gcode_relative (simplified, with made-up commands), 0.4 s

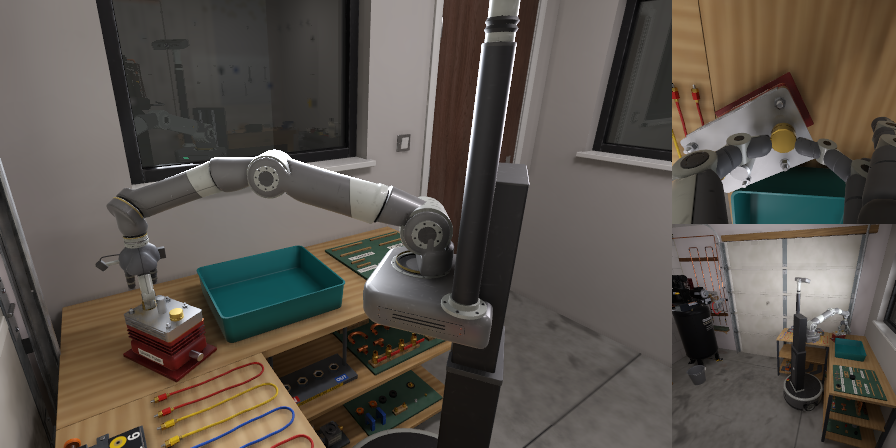R 777 228 163, 0 0 -100, 82 -57 0, 27, tips 0 -27 158, 30 115 165, 0 23 160, -30 114 166. Base. Camera -89 884 753, 37 -86 -35, -92 -40 0

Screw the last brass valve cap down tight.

G91 G1 X-0.2 Y-1.1 Z0.4 A-0.3 B-0.1 C-30.1 S11.9
M100 (thumb) 0.0 1.5 0.1
M100 (index) 0.0 -9.2 5.5
M100 (middle) 0.0 -1.1 -1.2
M100 (ring) 0.0 -4.3 3.2
